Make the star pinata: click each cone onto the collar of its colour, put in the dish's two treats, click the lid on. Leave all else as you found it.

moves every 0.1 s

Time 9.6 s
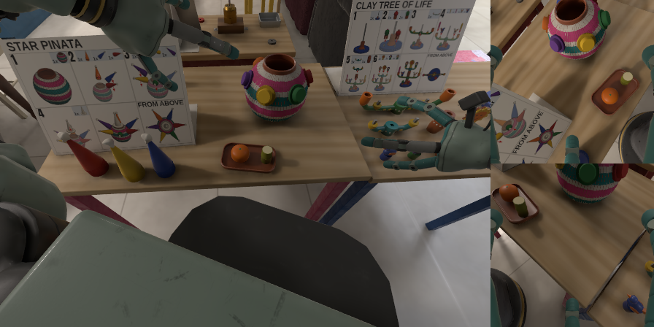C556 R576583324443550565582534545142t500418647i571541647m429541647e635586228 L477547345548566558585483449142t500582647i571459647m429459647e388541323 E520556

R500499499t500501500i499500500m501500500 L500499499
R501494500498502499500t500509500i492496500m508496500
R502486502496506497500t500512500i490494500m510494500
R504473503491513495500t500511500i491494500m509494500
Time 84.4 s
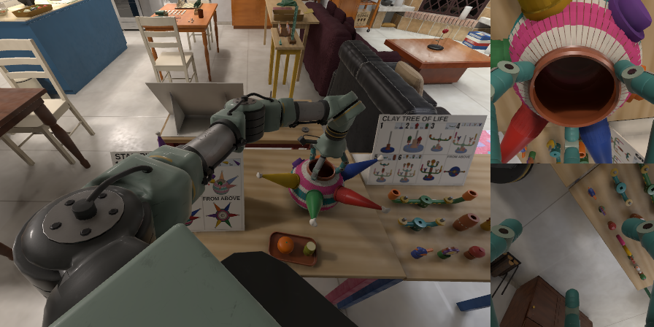C547 R634563298500600500592500538110t500437647i555531647m446531647e614509230 L566636371500600500458500591089t500554646i543476647m453473647e498571352 E543547

L499499499501445500500
L499499499501445500500
L499499499500444500500
L499499499500444500500i479505497m518516497e504505496
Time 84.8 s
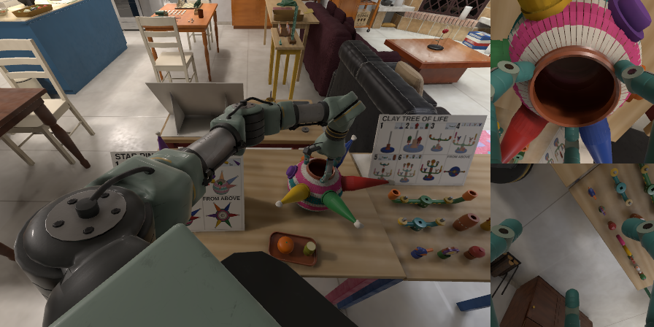C547 R634563298500600500592500538110t500437647i555531647m446531647e614509230 L566636371500600500416500554089t500554646i543476647m453473647e499574351 E543547

L498499499500444500500e504500498
L498499499500445500500
L498499500500449500500
L499499500500454500500
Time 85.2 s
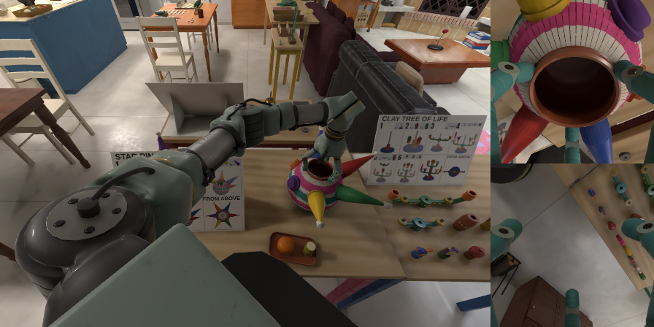C547 R634563299500600500592500538110t500437647i555531647m446531647e614509230 L566636371500600499400500501089t500554646i543475647m453473647e498575351 E543547

L499499499500464500500
L499499499501473500500
L499499499501483500500
hold
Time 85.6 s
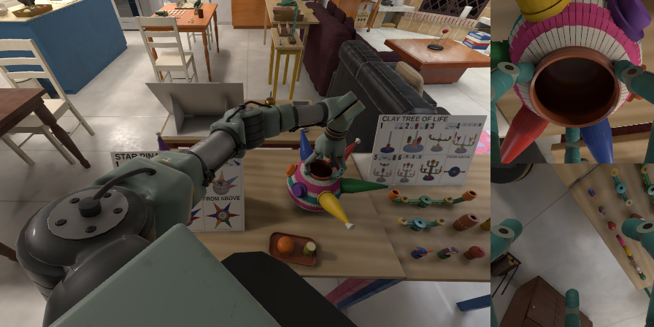C547 R634563298500600499592500538110t500437647i555531647m446531647e614509230 L566636371500600500405500469089t500554646i543475647m453473647e498576350 E543547

hold
L499499499500498500500
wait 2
L499498499t500493500i490503499m510508500
L499497499t500501500i500500501m500500501
Lt500502500i501499500m499499500
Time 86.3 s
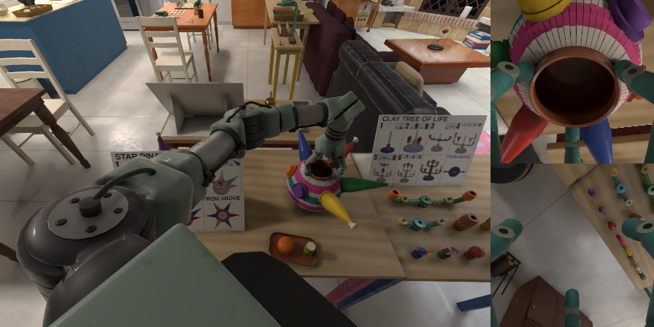C547 R634563298500600500592500538110t500437647i555531647m446531647e614509230 L566636371500600500406500466091t500555646i543475647m452472647e498576350 E543547

L499495499t500503500i502498500m498499500
L499488499t500503500i503498500m497499500
L499478499t500507500i509494500m493497500
L498468499i509495500m495497500
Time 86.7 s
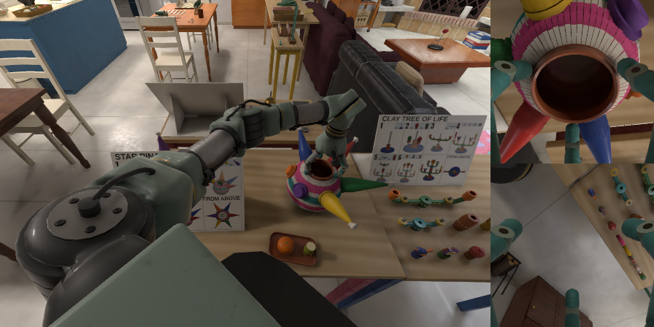C547 R634563298500600499592500538110t500437647i555531647m446531647e614509230 L566634371500600500406500465100t500559647i548472647m448471647e498575351 E543547

L495463500500501500500
L485466503499505501500t500501500
L472474508497510501500
L453483515496516502500
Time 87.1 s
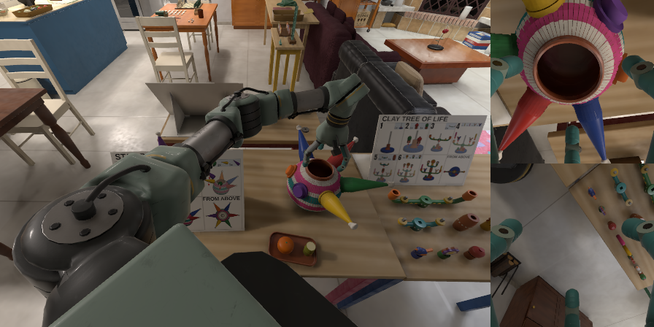C547 R634563298500600500592500538110t500437647i555531647m446531647e614509230 L563624372499600499405499469109t500563647i554469647m446469647e495569354 E543547

L437490520494522502500
L423496524493526502500
L414500526493528502500
L410501526494528502500
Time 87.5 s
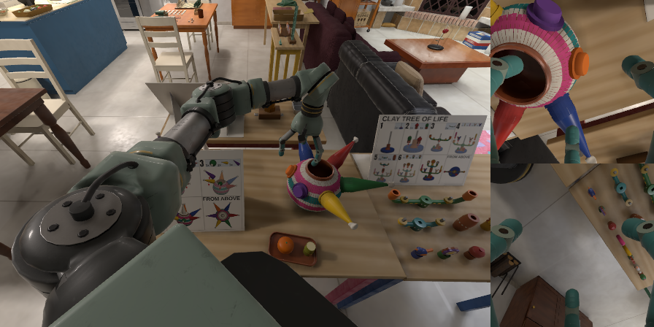C547 R634563298500600500592500538110t500437647i555531647m446531647e614509230 L543622379497600494400496493109t500563647i554469647m446469647e478565359 E543547

L409501525495528503500
L408501523496526503500
L408501522496525503500
L408500520497524503500
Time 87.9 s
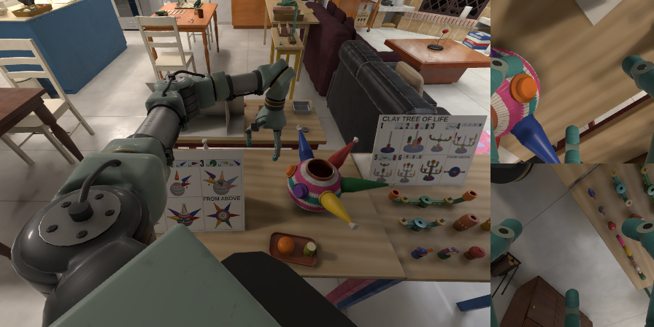C547 R634563298500600500592500538110t500437647i555531647m446531647e615509230 L516623387492599491402494521109t500563647i554469647m446469647e457562361 E543547

L407500518498524503500
L407500516499524503500
L406499514500524503500
L407498512500525504500
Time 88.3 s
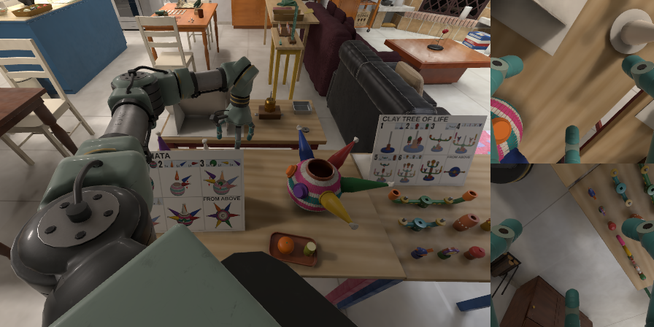C547 R634563299500600499592500538110t500437647i555531647m446531647e615509230 L488623393487599492411492545109t500563647i554469647m446469647e437559357 E543547

L406496510500527504500
L407494508500530506500
L406493505499532507500
L409493502499535508500
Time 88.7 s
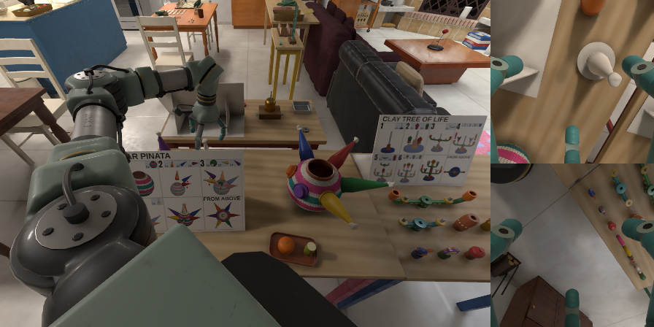C547 R634563299500600499592500538110t500437647i555531647m446531647e615509230 L459622397481598497428488569109t500563647i554469647m446469647e419555350 E543547

L412495500498535509500
L424504498498532509500
L438514498498526508500
L457524498498519506500
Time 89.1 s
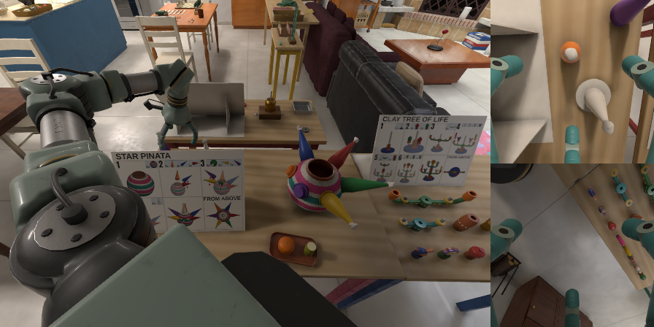C547 R634563299500600500592500538110t500437647i555531647m446531647e615509230 L435623398472596503457485589109t500563647i554469647m446469647e407554342 E543547

L473528498
L486522498499506502500
hold
hold
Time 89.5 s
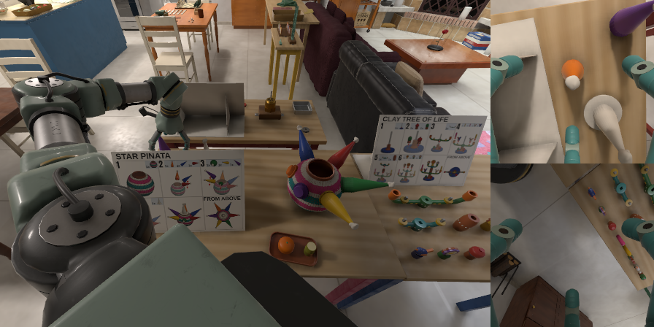C547 R634563299500600499592500538110t500437647i555531647m446531647e615509230 L428631398469595504466485593109t500563647i554469647m446469647e405555340 E543547

hold
L500499499
hold
hold
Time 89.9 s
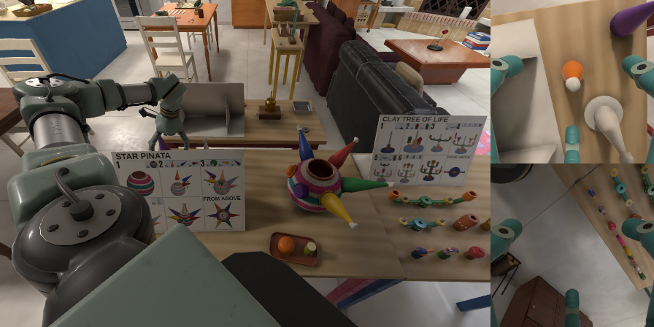C547 R634563299500600499592500538110t500437647i555531647m446531647e615509230 L428631398469595505467485593109t500563647i554469647m446469647e405555341 E543547

L501507499t500494500i497502500m502501500
L501517499m503502500
L501531498t500495500i496502500
L501541498501501500500i496502500m503502500
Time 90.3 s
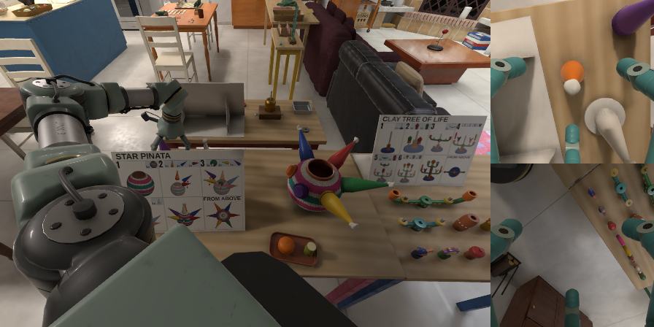C547 R634563299500600499592500538110t500437647i555531647m446531647e615509230 L428637398469595505467485593101t500557647i551471647m448470647e406556342 E543547

L501549498i496502500m503502500
L501552499t500499500i496502500m503502500
L501552499t500498500i496502500m503502500
L501549498t500497500i496502500m503502500
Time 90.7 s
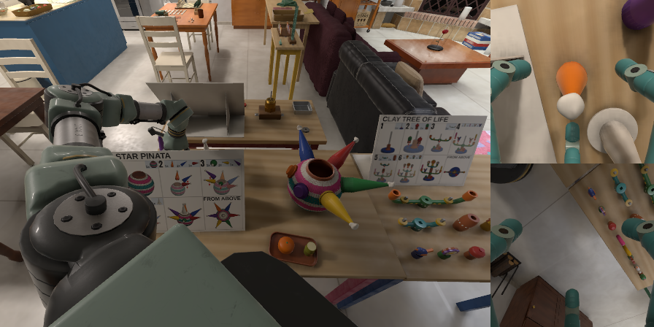C547 R634563299500600499592500538110t500437647i555531647m446531647e615509230 L428653398469595505467484593094t500556647i546473647m451472647e410560344 E543547

L500540498t500497500i496503500m504502500
L501530498t500497500i496503500
L500518498t500497500i496503500m504502500
Lt500497500i496502500m504502500
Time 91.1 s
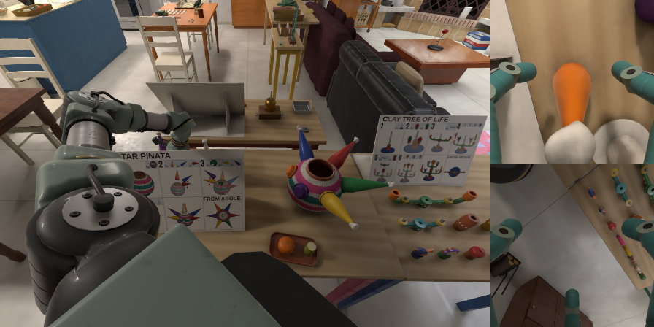C547 R634563299500600499592500538110t500437647i555531647m446531647e615509230 L428663398469595505467484593085t500552646i542476647m455474647e414565346 E543547

Lt500495500i496502500m504502500
L500500499500501500500t500495500i496502500m504502500
Lt500495500i496503500m504502500
L501498499t500495500i496503500m504502500
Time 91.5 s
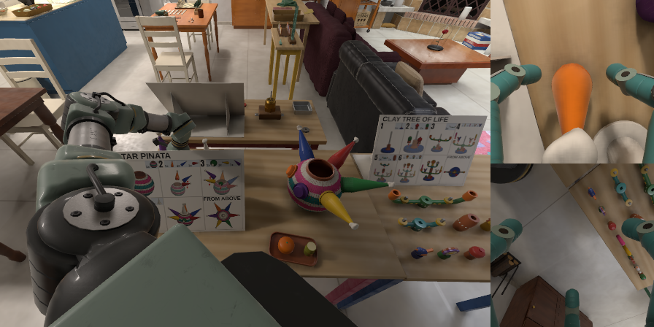C547 R634563299500600499592500538110t500437647i555531647m446531647e615509230 L428663398469595506468484593074t500546647i537479647m460477647e415565347 E543547

Lt500495500i495503500m504503500
Lt500495500i495502500m505503500
Lt500495500i495502500m505503500
Lt500495500i495503500m505503500
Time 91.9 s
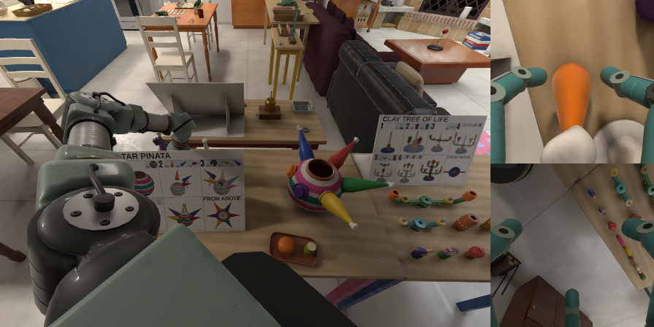C547 R634563299500600499592500538110t500437647i555531647m446531647e615509230 L428663398469595506468484593062t500540647i532481647m465480647e415565347 E543547

Lt500495500i495503500m505503500
Lt500495500i495503500m505503500
Lt500495500i495503500m505503500
Lt500495500i495503500m505503500
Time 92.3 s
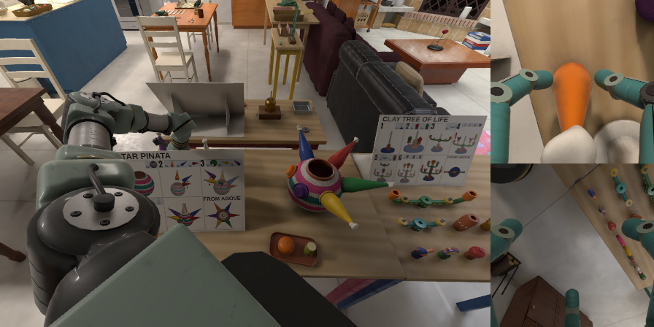C547 R634563299500600499592500538110t500437647i555531647m446531647e615509230 L428663398469595506468484593049t500534647i526485647m471483647e415565347 E543547

Lt500495500i495503500m505503500
Lt500495500i495503500m506503500
Lt500495500i495503499m506503499
Lt500495500i495503499m506503499
Lt500497499i495503498m505503498
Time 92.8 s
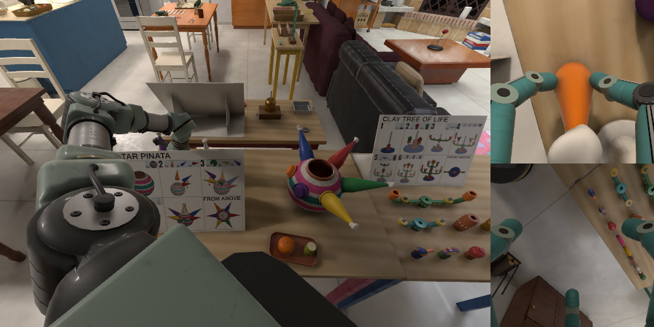C547 R634563299500600499592500538110t500437647i555531647m446531647e615509230 L428663398469595506468484593038t500528647i522487647m475486647e415565347 E543547

Lt500492497i488507495m512507495
Lt500487495i482510491m518510492
Lt500486494i481511490m519511491
hold
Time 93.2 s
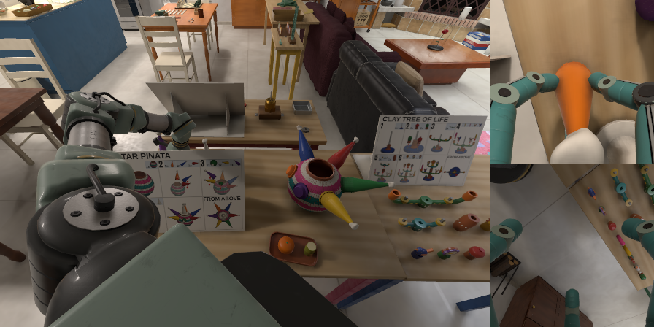C547 R634563299500600499592500538110t500437647i555531647m446531647e615509230 L428663398469595506468484593036t500527646i521488646m477487647e415565347 E543547

Li482510491
hold
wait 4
L501487498
L501476498
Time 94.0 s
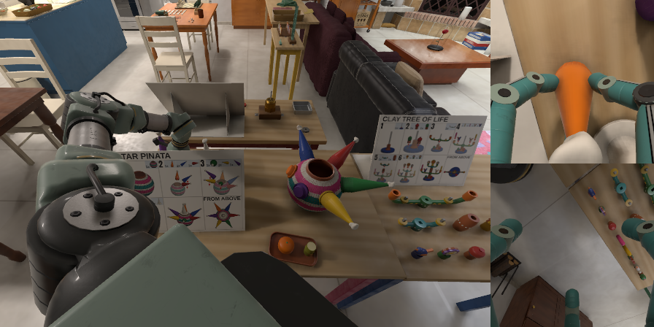C547 R634563299500600499592500538110t500437647i555531647m446531647e615509230 L428663398469595505468484593035t500527646i520488646m477487647e415565346 E543547

L501462499
L503454498500500498500i483512491m515509493
L513455496497502492500
L527461493493504484500
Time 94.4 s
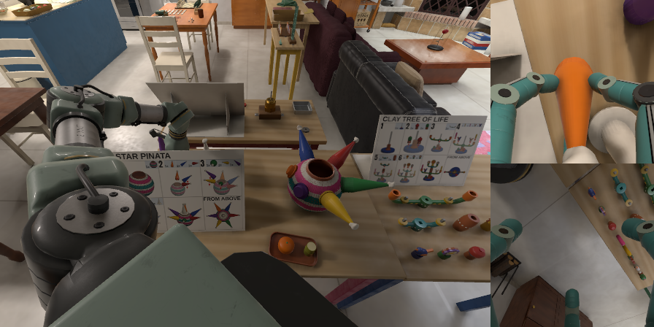C547 R634563299500600499592500538110t500437647i555531647m446531647e615509230 L430651398471596505468485594034t500527646i520488646m479488646e410560344 E543547

L547469490489508473500
L563474487487512465500
L577477488488516459500
L584478489491518457500
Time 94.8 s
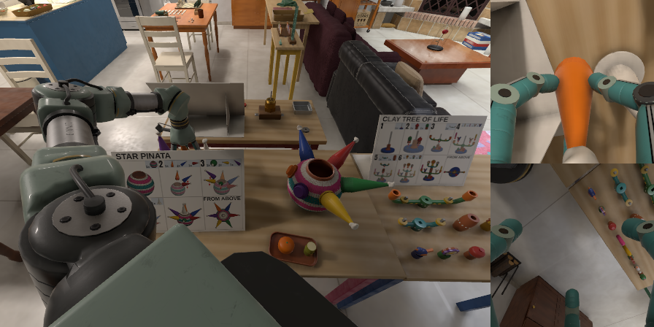C547 R634563299500600499592500538110t500437647i555531647m446531647e615509230 L447643394502600495477506597034t500527646i520488646m479488646e408558343 E543547

L589479493496520456500e513503510
L592479495500520457500i484513491e518507512
L593479499505519458500
L593481500508518459500
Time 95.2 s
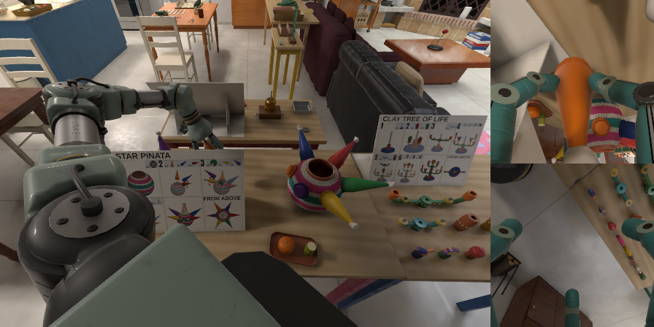C547 R634563299500600499592500538110t500437647i555531647m446531647e615509230 L475637393542590486502514599034t500527646i521489646m479488646e412559346 E543547

L592485500510516460500
L591489499511513463500
L585498494509510470500
L577506489507506478500
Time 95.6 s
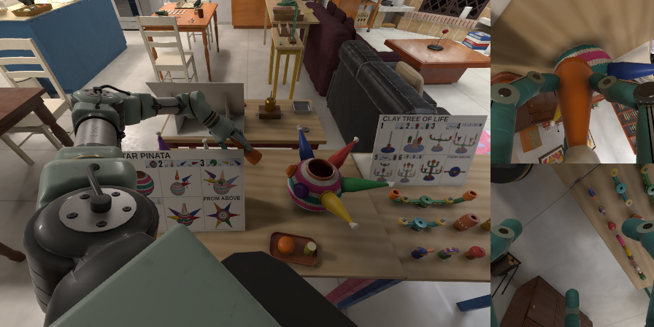C547 R634563299500600499592500538110t500437647i555531647m446531647e615509230 L503633392571569485521500598034t500528646i521489646m479488646e420565350 E543547

L562512486505503486500
L547513486t500486495m513509494
L529509490
hold
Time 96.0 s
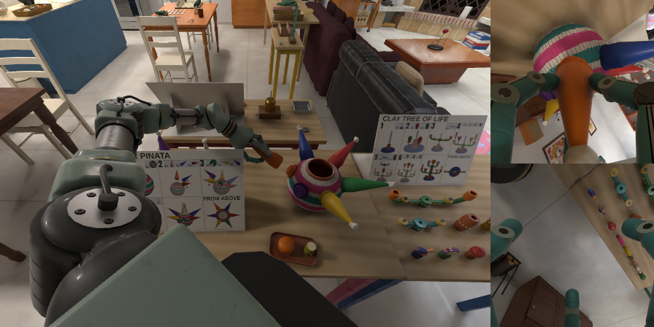C547 R634563298500600499592500538110t500437647i555531647m446531647e615509230 L520636389578560485523493597034t500528646i521489646m479488646e427572352 E543547

hold
hold
hold
L504501496498502498500
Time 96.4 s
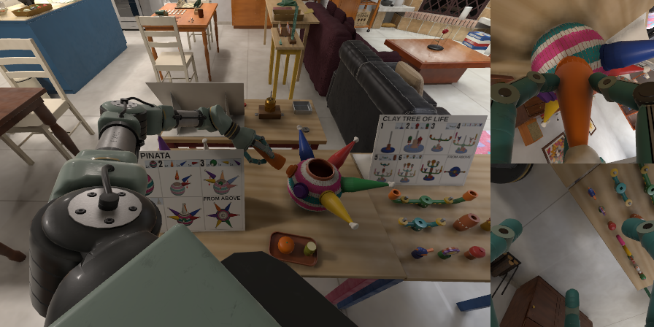C547 R634563299500600499592500538110t500437647i555531647m446531647e615509230 L521637389579560486523493597034t500528646i521489646m479488646e428573352 E543547

L507504494497504495500
L512507492496505494500
L515508492496504494500
L516507492
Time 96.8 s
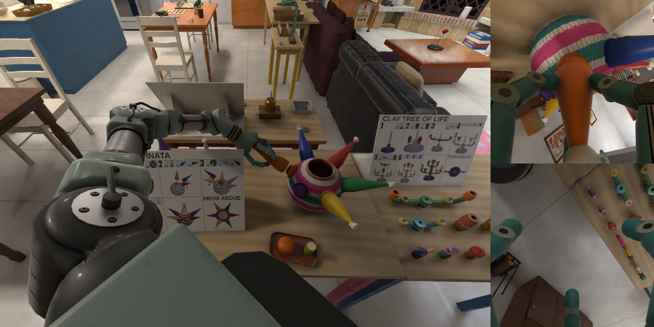C547 R634563299500600499592500538110t500437647i555531647m446531647e615509230 L524640387581555480527496596034t500528646i521489646m479488646e431576352 E543547

L515506492
L514505493
L514505493
L513505493t501485494i484513491m512509494
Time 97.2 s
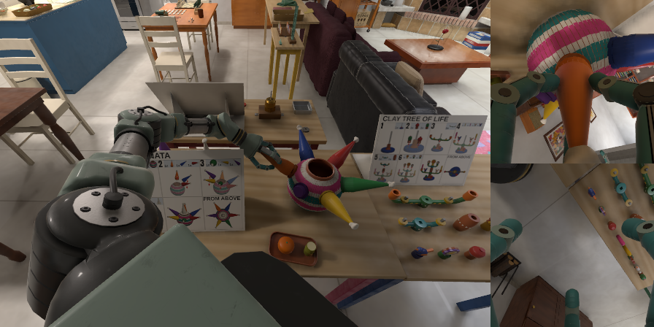C547 R634563299500600499592500538110t500437647i555531647m446531647e615509230 L529642385582554479528496596034t500528646i521489646m479488646e434579352 E543547

L512504494
L509503495
Lt501487495i485512492m510508496
Lt501486495i484513491m512509495
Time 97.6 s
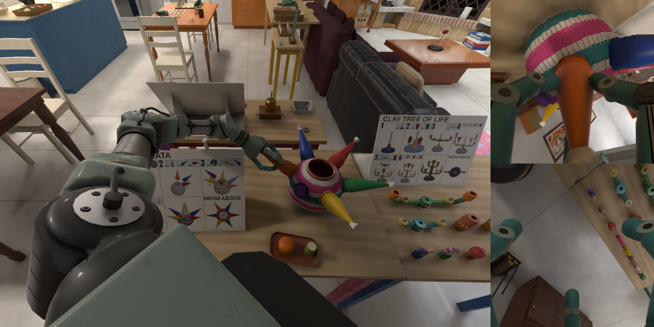C547 R634563299500600500592500538110t500437647i555531647m446531647e615509230 L531642385582554479527496596034t500528646i521489646m479488646e436580353 E543547

Lt501485494
hold
Lt501485494
hold
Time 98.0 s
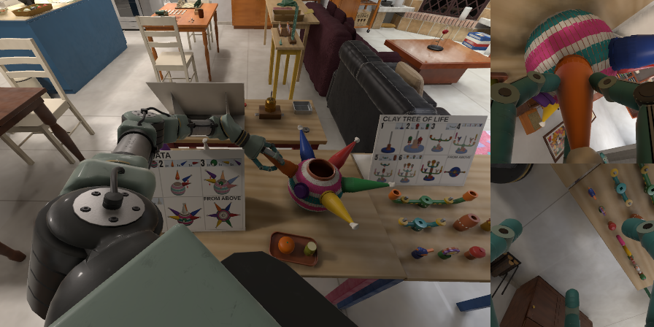C547 R634563299500600499592500538110t500437647i555531647m446531647e615509231 L531642385582554479527496596034t500528646i521489646m479488646e436580353 E543547

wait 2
L503501496t500492498i492507497m506505498
L501500497t500499500i499500500m501500500
L494496499t500501500i501499500m499499500
L485491503t500502500i502499500m498499500
L469484509t500503500i503498500m497498500
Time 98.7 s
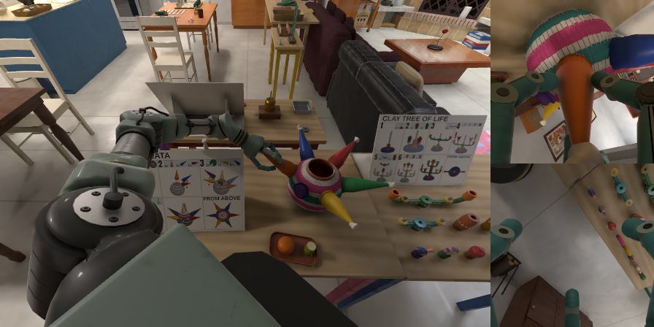C547 R634563299500600499592500538110t500437647i555531647m446531647e615509230 L529642385582554479528496596038t500530647i522488646m477487646e435580353 E543547

L453476515500500501500t500508500i509495500m492495500
L438470520498497504500t500516500i516490500m485491500
L428469523496493509500t500522500i521487500m480488500
L421472524492486519500t500515500m484490500
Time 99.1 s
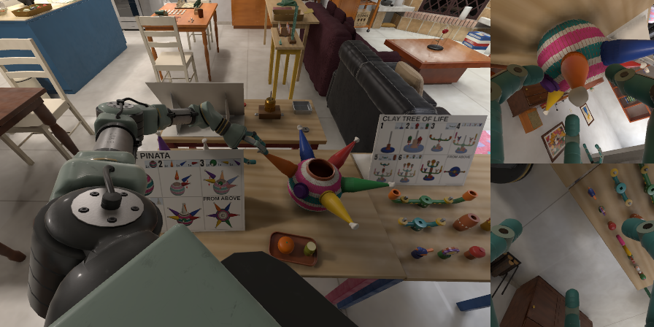C547 R634563299500600499592500538110t500437647i555531647m446531647e615509230 L511634392580557481524499597078t500550647i540478647m461477647e426573351 E543547

L418478525488478528500i510494500m490494500
L416483525485468534500
L415488525485460537500
L415492526486453537500i501499500
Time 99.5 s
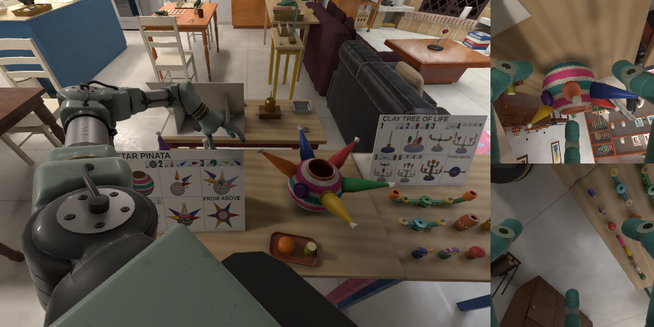C547 R634563299500600499592500538110t500437647i555531647m446531647e615509230 L485630400560580493490517598090t500553647i546474647m454473646e415562347 E543547

L417495527489448536500
L419497527493444534500
L422498526497442532500
L424497524502440530500
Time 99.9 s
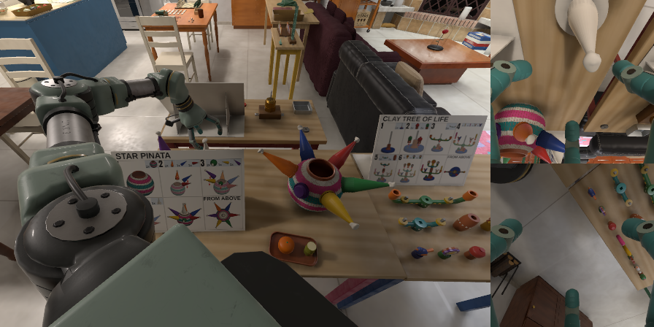C547 R634563299500600499592500538110t500437647i555531647m446531647e615509230 L460630409527596511434511574090t500553647i546473647m454473646e409556344 E543547

L427497521506439528500
L430496518512439526500
L434494515518440524500
L438493511524443522500
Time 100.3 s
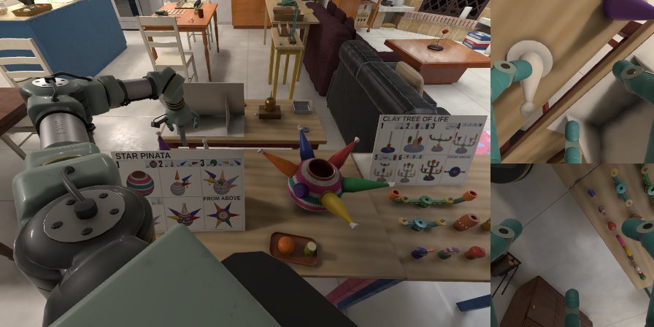C547 R634563299500600499592500538110t500437647i555531647m446531647e615509230 L437630415488596526404483520090t500553647i546473647m454473646e407555342 E543547

L442495509528447520500
L448504508528456516500
L454515509526465513500
L465524509519476509500e513509509
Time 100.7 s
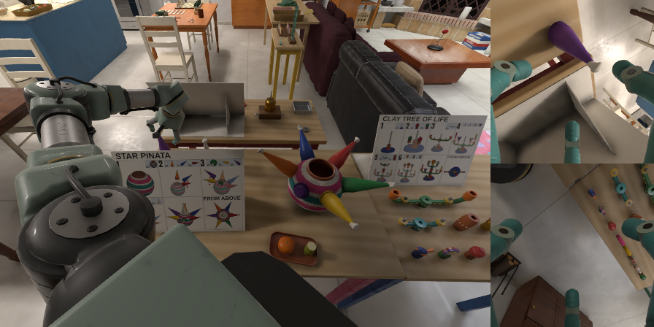C547 R634563299500600499592500538110t500437647i555531647m446531647e615509231 L420631419458582538410468469090t500553647i546473647m454473646e407556342 E543547

L475527508513486505500
L485521505507493503500
hold
hold
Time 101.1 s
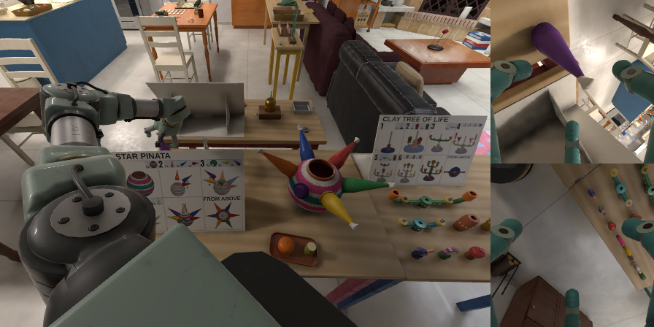C547 R634563299500600499592500538110t500437647i555531647m446531647e615509230 L415638421451577541415468458090t500553647i546473647m454473646e410559344 E543547

hold
hold
hold
L497508501t500496500i496502500m504502500
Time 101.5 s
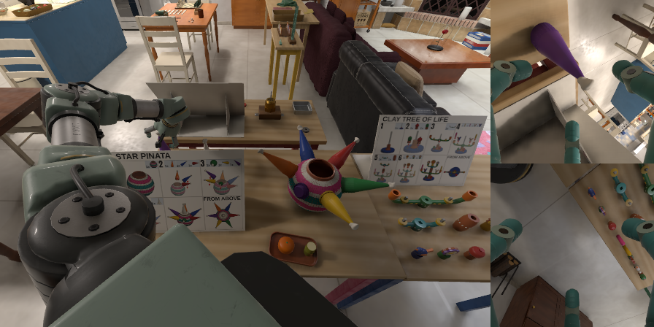C547 R634563299500600499592500538110t500437647i555531647m446531647e615509230 L415638421451577541415468458090t500553647i546473647m454473646e410559344 E543547

L494519504t500495500m504503500
L490535508t500495500i496502500m504503500
L487546511t500495500i496503500m504503500
L485552513t500495500i496503500m504502500
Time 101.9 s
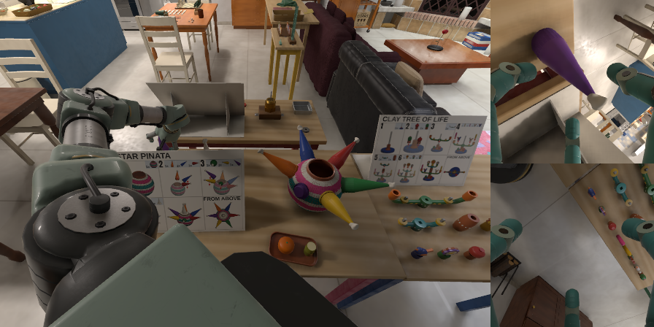C547 R634563299500600499592500538110t500437647i555531647m446531647e615509230 L412649424451577541415468458078t500547647i541476647m459477646e414563346 E543547

L485553513t500495500i496503500m505502500
L487545511t500495500i496502500m505502500
L490534508t500495500i495502500m504502500
L493520504t500495500i495502500m504503500
